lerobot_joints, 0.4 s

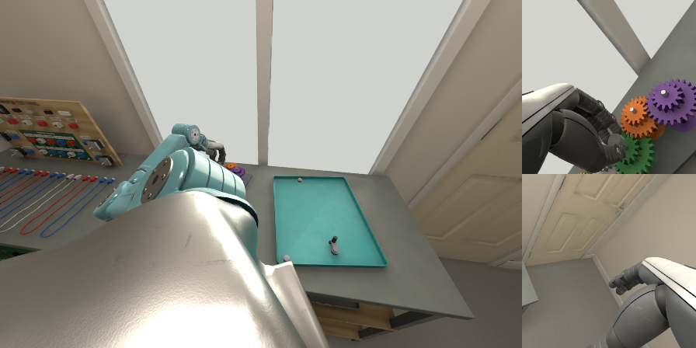R joints 120 26 -61 98 80 -114 66, 459 -111 506, 0 0 -100, 100 0 0, 96, tips 15 -12 123, 21 106 124, 4 106 125. L joints -43 31 77 95 62 -65 -8, 111 719 98, 1 0 -100, -69 -72 0, 11, tips 15 -35 124, 24 -61 125, 6 -60 124. Torso joints 315. Base. Head 71 42. Camera 92 79 578, 24 71 -66, 95 -32 0
{"right_j1.pos": 120.1, "right_j2.pos": 26.1, "right_j3.pos": -61.3, "right_j4.pos": 97.8, "right_j5.pos": 80.0, "right_j6.pos": -113.6, "right_j7.pos": 66.5, "right_grip.pos": 100, "right_thumb_x.pos": 15.0, "right_thumb_y.pos": -12.0, "right_thumb_z.pos": 123.1, "right_index_x.pos": 21.2, "right_index_y.pos": 105.6, "right_index_z.pos": 124.3, "right_middle_x.pos": 4.0, "right_middle_y.pos": 106.3, "right_middle_z.pos": 125.3, "left_j1.pos": -43.1, "left_j2.pos": 30.8, "left_j3.pos": 77.1, "left_j4.pos": 95.3, "left_j5.pos": 62.0, "left_j6.pos": -64.7, "left_j7.pos": -7.5, "left_grip.pos": 11, "left_thumb_x.pos": 14.6, "left_thumb_y.pos": -34.7, "left_thumb_z.pos": 123.8, "left_index_x.pos": 24.0, "left_index_y.pos": -60.7, "left_index_z.pos": 125.0, "left_middle_x.pos": 5.8, "left_middle_y.pos": -59.8, "left_middle_z.pos": 124.5, "t1.pos": 315.3, "forward.pos": 0.0, "left.pos": 0.0, "turn_left.pos": 0.0, "pan.pos": 71.2, "tilt.pos": 41.6}

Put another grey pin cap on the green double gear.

{"right_j1.pos": 120.1, "right_j2.pos": 26.1, "right_j3.pos": -61.3, "right_j4.pos": 97.8, "right_j5.pos": 80.0, "right_j6.pos": -113.6, "right_j7.pos": 66.5, "right_grip.pos": 100, "right_thumb_x.pos": 15.0, "right_thumb_y.pos": -12.0, "right_thumb_z.pos": 123.1, "right_index_x.pos": 21.2, "right_index_y.pos": 105.6, "right_index_z.pos": 124.3, "right_middle_x.pos": 4.0, "right_middle_y.pos": 106.3, "right_middle_z.pos": 125.3, "left_j1.pos": -43.1, "left_j2.pos": 30.6, "left_j3.pos": 76.5, "left_j4.pos": 95.7, "left_j5.pos": 61.1, "left_j6.pos": -64.4, "left_j7.pos": -7.2, "left_grip.pos": 0, "left_thumb_x.pos": 15.5, "left_thumb_y.pos": -47.6, "left_thumb_z.pos": 119.8, "left_index_x.pos": 22.7, "left_index_y.pos": -54.1, "left_index_z.pos": 123.0, "left_middle_x.pos": 5.7, "left_middle_y.pos": -53.1, "left_middle_z.pos": 121.7, "t1.pos": 315.3, "forward.pos": 0.0, "left.pos": -0.1, "turn_left.pos": 0.0, "pan.pos": 71.2, "tilt.pos": 41.6}
